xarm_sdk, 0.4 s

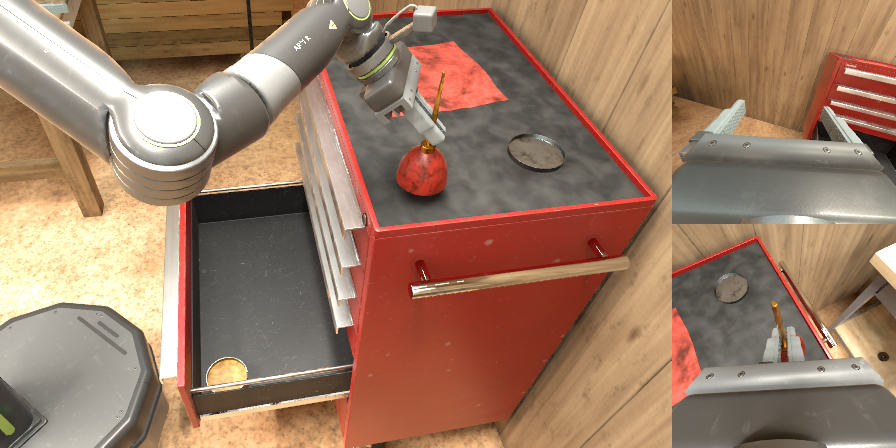R 472 -696 710, 26 -65 -71, -93 -38 0, 8. L 539 298 557, 84 -53 -7, -53 -85 7, 110. Camera -112 -901 1150, 58 36 -73, 56 -83 4
right.set_servo_cartesian([472.1, -696.3, 709.8, 179.9, -44.7, -67.8])
right.set_gripper_position(65)
left.set_servo_cartesian([539.2, 297.8, 557.2, 134.4, -84.1, 13.6])
left.set_gripper_position(850)

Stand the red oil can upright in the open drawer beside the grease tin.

right.set_servo_cartesian([446.9, -650.3, 734.1, 179.6, -44.9, -69.4])
right.set_gripper_position(1)
left.set_servo_cartesian([539.0, 297.9, 557.2, 133.7, -84.1, 14.2])
